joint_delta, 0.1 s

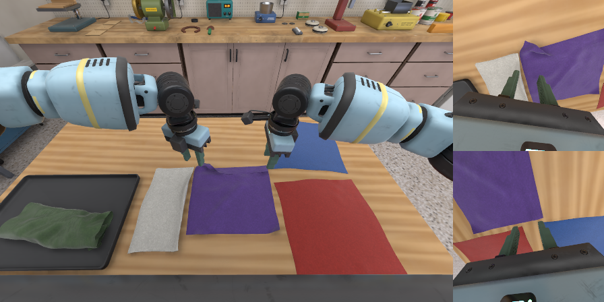R joints 105 33 -85 99 86 -90 -23, 495 -128 951, 0 4 -100, 100 -1 0, 39. L joints 121 27 -105 99 98 -76 43, 490 95 958, 0 -5 -100, -44 -90 5, 38. Torso joints 446. Base. Head 0 49. Camera 169 0 1357, 66 0 -75, 0 -100 0

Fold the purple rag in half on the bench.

R498504497523492499518500 L493504505517490498425500 B500500500
